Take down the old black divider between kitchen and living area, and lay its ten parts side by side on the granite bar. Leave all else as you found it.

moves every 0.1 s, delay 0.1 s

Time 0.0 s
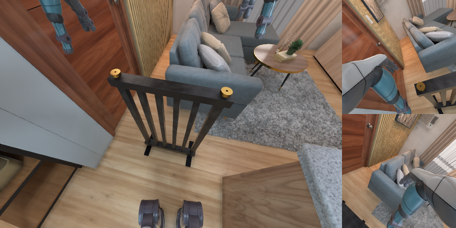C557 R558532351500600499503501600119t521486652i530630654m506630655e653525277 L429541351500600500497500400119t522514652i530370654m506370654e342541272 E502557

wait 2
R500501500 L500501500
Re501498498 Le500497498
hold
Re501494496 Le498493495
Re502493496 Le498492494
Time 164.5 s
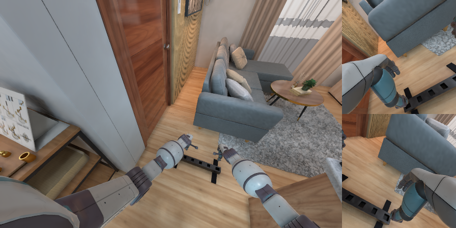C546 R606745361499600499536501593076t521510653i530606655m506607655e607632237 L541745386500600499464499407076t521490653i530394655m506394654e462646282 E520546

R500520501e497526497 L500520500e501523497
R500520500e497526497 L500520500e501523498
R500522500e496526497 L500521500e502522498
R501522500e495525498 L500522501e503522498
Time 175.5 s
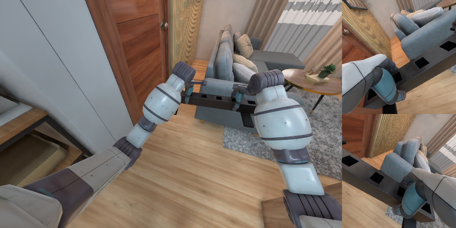C546 R596616382500600500525500597049t521525653i529595655m505596654e607614255 L528616399500600500476500403050t522475653i530405655m506405655e450624308 E520546

R498471498e496475499 L499472498e502475497
R499471498e497475500 L499471498e502475498
R499472498e497476500 L500472498e502476498
R499471498e497476500 L500471498e503475499
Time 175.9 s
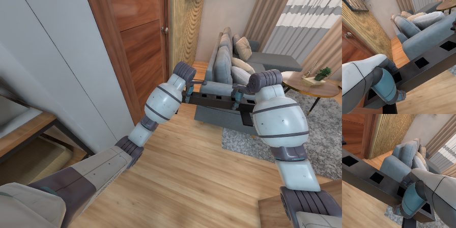C546 R597617385500600500525500597049t521525653i529595655m505596654e607614257 L529617402500600500476500403050t522475653i530405655m507405655e452624309 E520546

R499471498e497476500 L500472498e502476499
R499472499e498476500 L500471498e502476499
R499471498e498476500 L500471497e503476499
R499471498e498476500 L499471498e503476499
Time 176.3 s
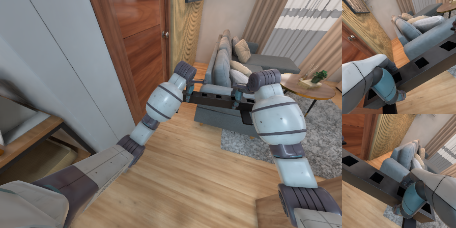C546 R598618387500600500525500597049t521525653i529595655m505596654e606614259 L530618404500600500476500403050t522475653i530405655m507405655e453624311 E520546

R499470498e498476500 L499472498e502476499
R499470498e498476501 L499470498e502476500
R499469499e498476501 L500470498e502476501
R499471498e498477501 L500470498e502476500
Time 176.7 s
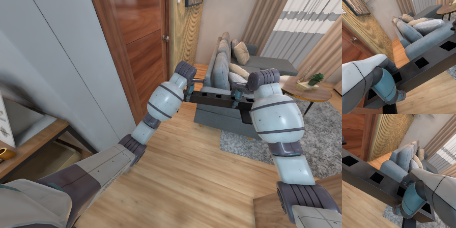C546 R599618389500600500525500597049t521525653i529595655m505596654e606612261 L531618407500600500476501403050t522475653i530405655m507405655e455623312 E520546

R499472498t505539488m501486497e498477500 L499472498e502477499
R499470498e498476501 L499470498e503476500
R499469498e498476501 L499470498e502476500
R499470498e498476501 L500470498e502476500
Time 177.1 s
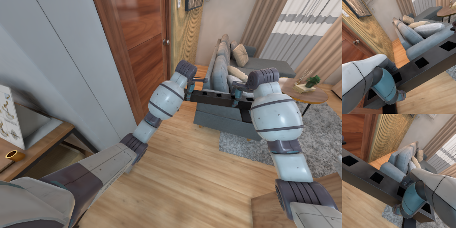C546 R600618392500600500525500597049t521525653i530595655m506596655e605612263 L532618409500600500476500403050t522475653i530405655m507405655e457622313 E520546

R499470498e498476501 L500470498e502476500
R499470498e498476501 L500470497e502476500
R499469498e498475501 L499469497e502476500
R499471498e498476500 L499471497e501476499
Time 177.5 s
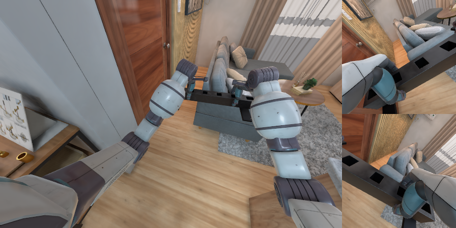C546 R601618394500600500525500597049t521525653i530595655m506596655e605612265 L533618411500600500476500403050t522475653i530405655m507405655e458622315 E520546

R499469498e498475500 L499470498e502475499
R499469498e498474500 L500470498e502474499
R499469498501500499500e498474500 L500469498501500500500e501474499
R499470498e498474499 L500470497e501474498
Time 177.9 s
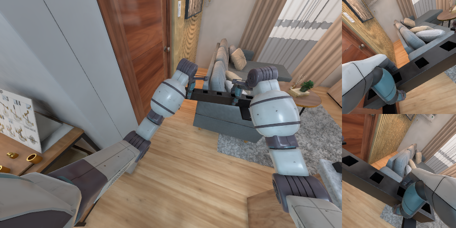C546 R602618397500600500524500597049t521525653i530595655m506596655e605612267 L534619414500600500476500403050t522475653i530405655m507405655e459622316 E520546

R499470497501500500500e497473499 L499469497e501473498
R499469498e497472499 L499469497e501472497
R498469497e496471499 L499469497e501472497
R499469497e496471499 L499471497e501472496
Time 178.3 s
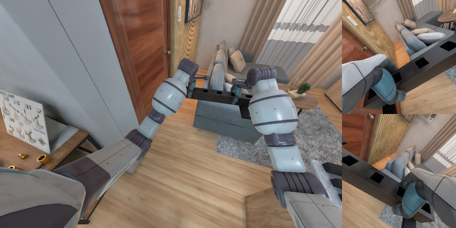C546 R603619400500600501524499597049t521525653i530595655m506596655e605612270 L535619417500600501476501403050t522475653i530405655m507405655e461622319 E520546

R499470497e495471498 L499471497e501471495
R499473497e495470497 L499472497e501471494
R498474497e494470496 L499474497e501471493
R498478497e493471496 L499478497e500471492
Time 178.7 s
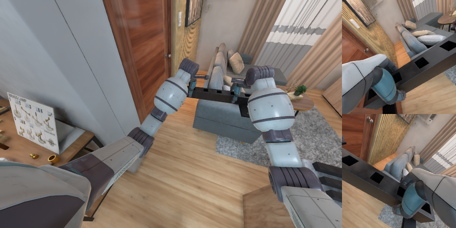C546 R605622406500600501524499597049t522525653i530595655m506596655e605611274 L537622423500600501476501403050t522475653i530405655m507405655e464622321 E520546

R498482497e492474495 L499483497e500474491
R499487497500500500500e494481497 L499487496500501500500e501481493
R499492497e495491497 Le502491494
R499496496e496499499 L499496496t503461488m499514496
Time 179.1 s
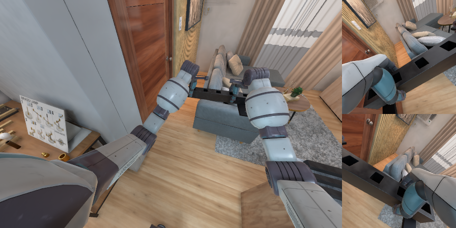C546 R607627412500600500524500597049t521525653i530595655m506596655e605613279 L539627429500600501476500403050t522475653i530405655m507405655e466623324 E520546

R499496497500501500500e498501500 L500495497500500500500
Re500498501
R499489498500500500500 L499490498
hold
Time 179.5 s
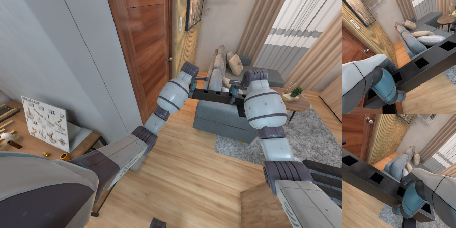C547 R607629412500600500525500597049t521525653i530595655m506596655e604614278 L539629428500600500476500403050t522475653i529405655m506405655e467624324 E520546

hold
B500499500
B499497499
B498494499
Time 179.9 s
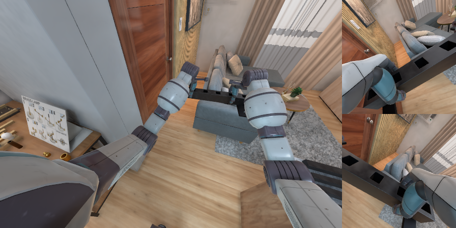C547 R607628412500600499524501597049t521525653i530595655m506596655e604613278 L540629429500600500476500403050t522475653i529405655m505405655e467624324 E520546

B497491498
B497489498
B496486497
B495483496
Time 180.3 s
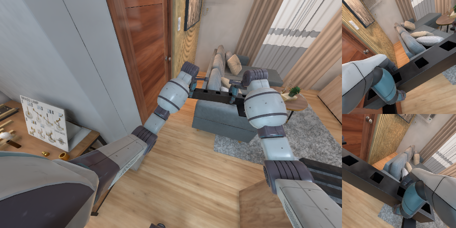C546 R607628412500600499524501597049t522525653i530595655m506596655e604613279 L540629429500600500476500403050t522475653i529405655m505405655e467624324 E520546

B494481496
B493478495
B493476495
B492473494
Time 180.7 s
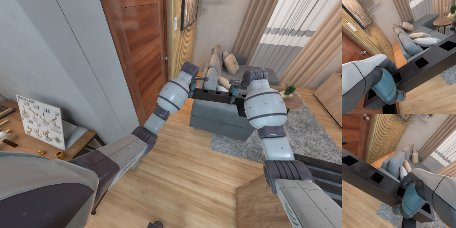C547 R608628412500600499524501597049t522525653i530595655m506596655e606613278 L540629429500600500476500403050t522475653i529405655m505405655e468624323 E520546

B491471494
B490469494
B490468493
B490466493
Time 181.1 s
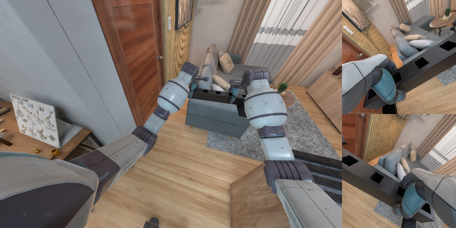C547 R607628412500600499524501597049t522525653i530595655m506596655e606614277 L540629429500600500476500403050t522475653i529405655m505405655e468624323 E520546

B489465492
R499492497 B489463492
B488462492
B488460492
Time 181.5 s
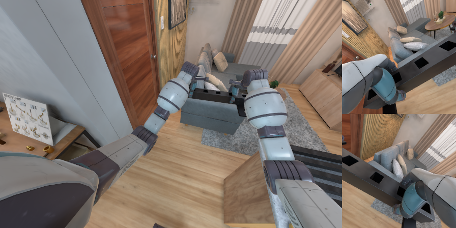C547 R607628412500600499524501597049t522525653i530595655m506596655e604614279 L540629429500600500476500403050t522475653i529405655m505405655e467624324 E520546

B487460491
Lt502461488m501514496 B487459491
B487459491
B488458491
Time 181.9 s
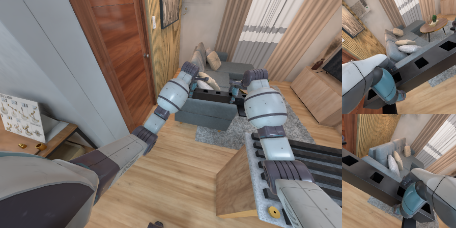C546 R607628412500600499524501597049t522525653i530595655m506596655e604614279 L540629429500600500476500403050t522475653i529405655m506405655e467624324 E520546

B487458491
B487458491
B487459491
B488459491
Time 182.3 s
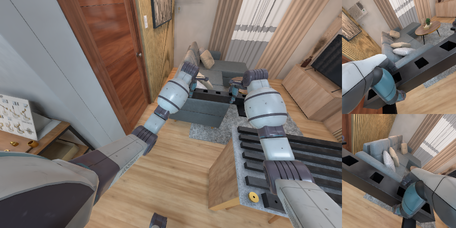C546 R607629412500600499524501597049t522525653i530595655m506596655e606614277 L539629429500600500476500403050t522475653i529405655m506405655e469624323 E520546

B488460492
B488461492
B488462492
B488463492
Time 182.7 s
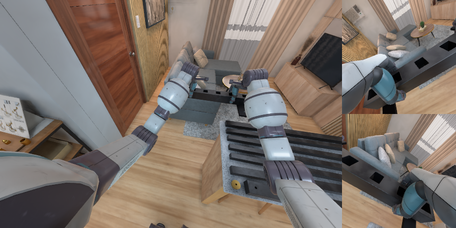C546 R607628412500600499524501597049t522525653i530595655m506596655e604614279 L539629429500600500476500403050t522475653i529405655m506405655e467624324 E520546

B489464492
B490465492
B490467493
B490470494
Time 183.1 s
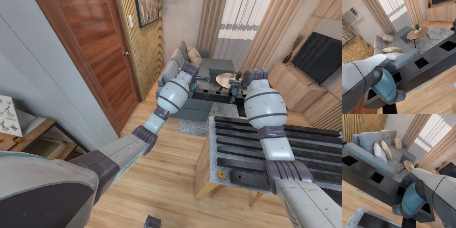C546 R607628412500600499524501597049t522525653i530595655m506596655e604614279 L540628429500600500476500403050t522475653i529405655m506405655e467624324 E520546

B491472494
B492474494
B493476495
B494478496
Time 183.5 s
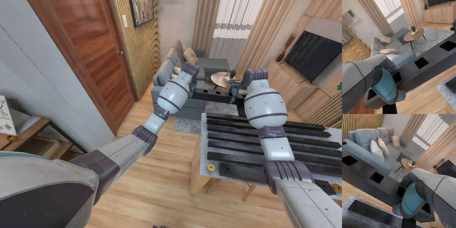C546 R607628412500600500524501597049t522525653i530595655m506596655e605614278 L540628429500600500476500403050t522475653i529405655m506405655e468624323 E520546

B494480496
B495483496
B496486497
B496489498
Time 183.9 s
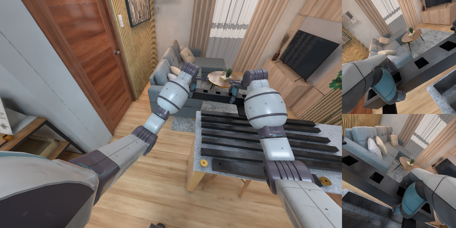C546 R607628412500600499524501597049t522525653i530595655m506596655e604614278 L539629429499600500476500403050t522475653i529405655m506405655e467624324 E520546

B497491498
B498494498
hold
B500499500
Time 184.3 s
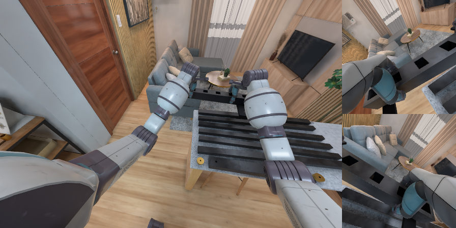C546 R607628412500600499524501597049t522525653i530595655m506596655e604614279 L539629429500600500476500403050t522475653i529405655m506405655e466624324 E520546

B501498500
B501496500
B502494499
B502492498
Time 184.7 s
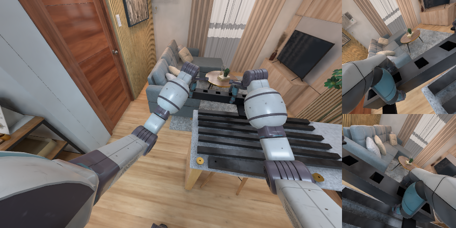C547 R607628412500600499524501597049t522525653i530595655m506596655e605614278 L540629429500600500476500403050t522475653i529405655m506405655e468624324 E520546

B503490497
B503488498
B504486498
B504484497
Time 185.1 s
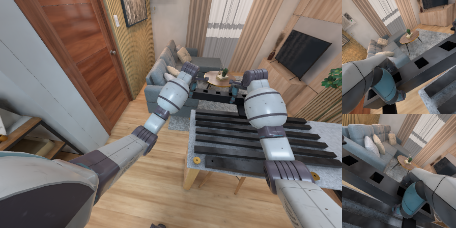C546 R607628412500600499524501597049t522525653i530595655m506596655e604614279 L540629429500600500476500403050t522475653i529405655m506405655e467624324 E520546

B505483496
B506481496
B506479496
B506477496
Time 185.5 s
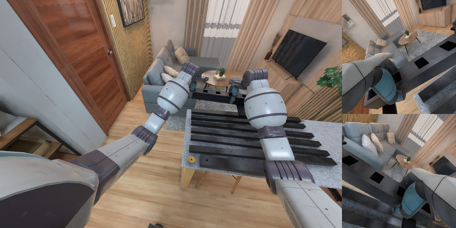C546 R607628412500600499524501597049t522525653i530595655m506596655e604614279 L540629429500600500476500403050t522475653i529405655m506405655e467624324 E520546

B507476495
B508474495
B508473495
B508471494
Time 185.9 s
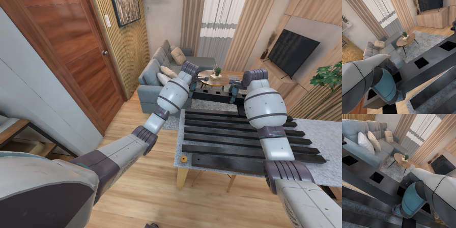C546 R607628412500600499524501597049t522525653i530595655m506596655e606614279 L540628429500600500476500403050t522475653i529405655m506405655e469624324 E520546

B508470494
B509468494
B510467494
B510466493
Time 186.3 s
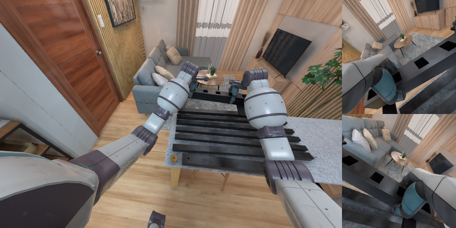C546 R607628412500600499524501597049t522525653i530595655m506596655e606614278 L540629429500600500476500403050t522475653i529405655m506405655e469624324 E520546

B510465493
B510463493
B511462492
B511461492
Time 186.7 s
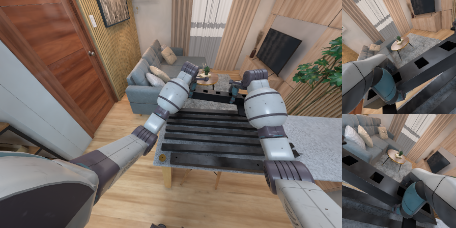C547 R607628412500600499524501597049t522525653i530595655m506596655e606614278 L540629429500600500476500403050t522475653i529405655m506405655e469624324 E520546

B511461492
B511460492
B512459492
B512459492
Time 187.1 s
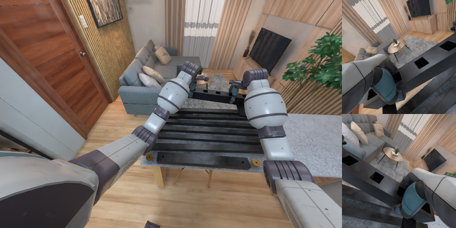C546 R607628412500600499524501597049t522525653i530595655m506596655e604614279 L540629429500600500476500403050t522475653i529405655m506405655e467624324 E520546

Lt501461488m501514496 B512458492
B512458492
B512457492
B512457492
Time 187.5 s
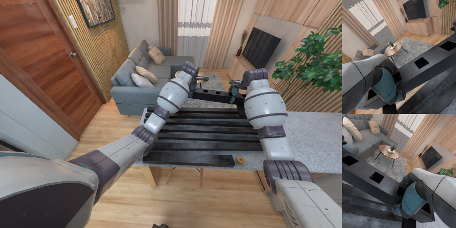C546 R607628412500600499524501597049t522525653i530595655m506596655e606614278 L539629429500600500476500403050t521475653i529405655m506405655e469624324 E520546

B512457491
B512457491
B512457491
B512457492
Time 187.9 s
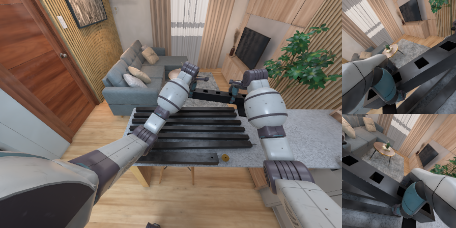C546 R607628412500600499524501597049t522525653i530595655m506596655e604614279 L540629429500600500476500403050t521475653i529405655m507405655e467624324 E520546

B512458492
B512458492
B512458492
B512459492
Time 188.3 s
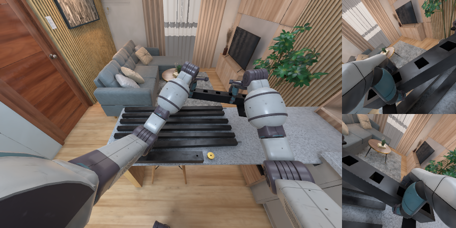C546 R607628412500600499524501597049t522525653i530595655m506596655e604614279 L540629429500600500476500403050t521475653i529405655m507405655e467624324 E520546

B512460492
B512460492
B511461492
B511462492
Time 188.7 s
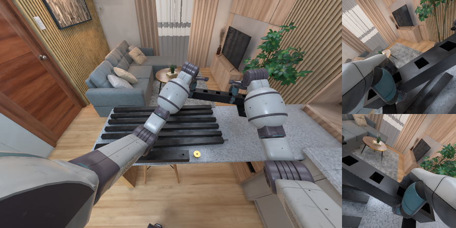C546 R607628412500600499524501597049t522525653i530595655m506596655e606614278 L540629429500600500476500403050t521475653i529405655m507405655e469624324 E520546

B510462493
B510463493
B510465493
B510466493
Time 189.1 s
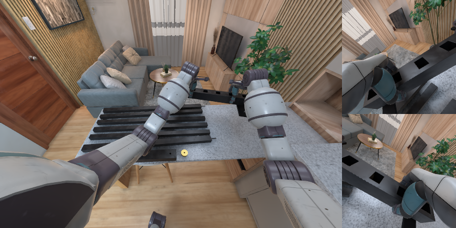C546 R607628412500600499524501597049t522525653i530595655m506596655e604614279 L539629429500600500476500403050t521475653i529405655m507405655e467624324 E520546

B510467494
B509468494
B508470494
B508472494
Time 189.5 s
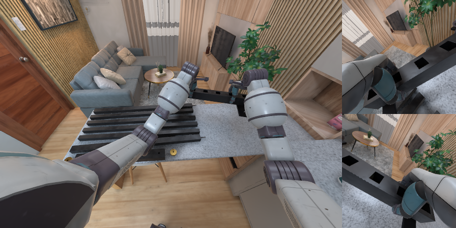C547 R607628412500600499524501597049t522525653i530595655m506596655e604614279 L539629429500600500476500403050t521475653i529405655m507405655e467624324 E520546

B508473495
B508474495
B507476495
B506478495
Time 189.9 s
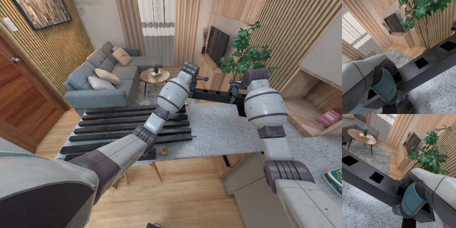C546 R607628412500600499524501597049t522525653i530595655m506596655e605614278 L539629429500600500476500403050t521475653i529405655m507405655e468624324 E520546

B506480496
B505481497
B505483497
B504485497
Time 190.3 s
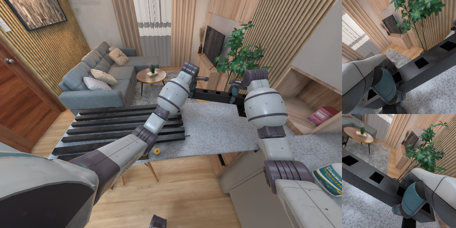C546 R607628412500600499524501597049t522525653i530595655m506596655e605614279 L540629429500600500476500403050t521475653i529405655m507405655e468624324 E520546

B504487497
B503488498
B503490498
B502493499
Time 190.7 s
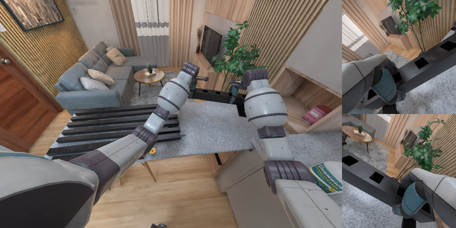C547 R607628412500600499524501597049t522525653i530595655m506596655e604614279 L539629429500600500476500403050t521475653i529405655m507405655e467624324 E520546

B502495499
B501497499
hold
hold
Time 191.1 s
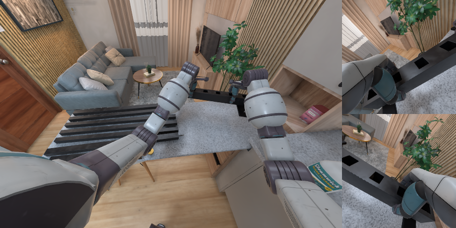C546 R607628412500600499524501597049t522525653i530595655m506596655e604614279 L539629429500600500476500403050t521475653i529405655m507405655e467624324 E520546

hold
hold
hold
hold
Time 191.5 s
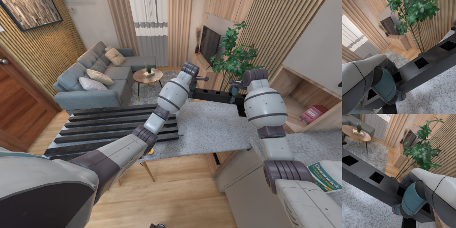C546 R607628412500600499524501597049t522525653i530595655m506596655e604614279 L540629429500600500476500403050t521475653i529405655m507405655e467624324 E520546

R508496495500497500500 L507496488500497500500e493500501
R517499492500494500500 L514499477500494500500e487500503
R527503489501491500500 L523503467500492500500e484498504
R530504489501490500500 L527504463500490500500e485494507
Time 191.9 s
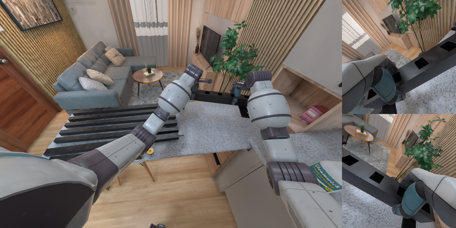C547 R612630410500600499519501598049t522525653i530595655m506596655e606613277 L543631423500600500482500402050t521475653i529405655m507405655e465624324 E520546

R532504489501489500500 L529504462500489500500e488490510
R530505489500489501500 L528507462500489500500e498494506
R529506489500489501500 L528507462500490500500e513502496
R528505490501489500500 L528507463499490500500e524508488
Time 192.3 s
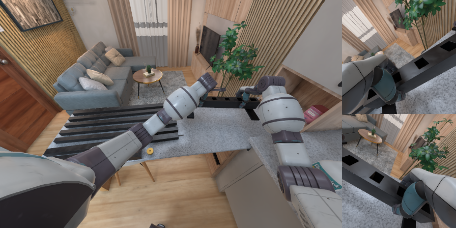C546 R627637406500600499501501600049t522525653i530595655m506596655e614612272 L557637407499600500500500400050t521475653i529405655m507405655e462623326 E520546

R526506491501490500500 L527507465500490500500e526509485
R521509493501491500500 L523510469500491500500e523509485
R513510494500494500500 L515511479500494500500e515507488
R506510495 L507511489e506505492
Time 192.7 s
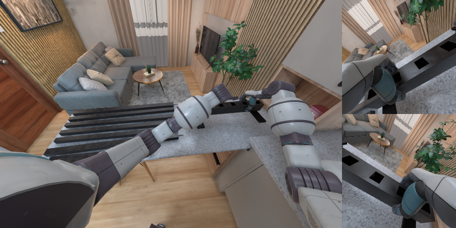C546 R635643405500600500488500599049t522525653i530595655m506596655e617610271 L566643396500600500513500401050t521475653i529405655m507405655e470626321 E520546

R501510496 L502512496e500504495
R500512497 L500512497e498505496
R499512498 L499512497t503461488e497505495
R499512497501500500500 L499512497e497504495
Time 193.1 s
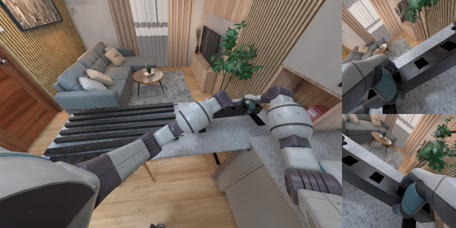C546 R637651403500600499487501599049t522525653i530595655m506596655e617612269 L567651395499600500513500401050t521475653i529405655m507405655e472628318 E520546

R499511498 L499512498e497504495
R499512498 L499513498e497504496
R498510499 L499511498e497504496
R498507498 L499508498e497503497
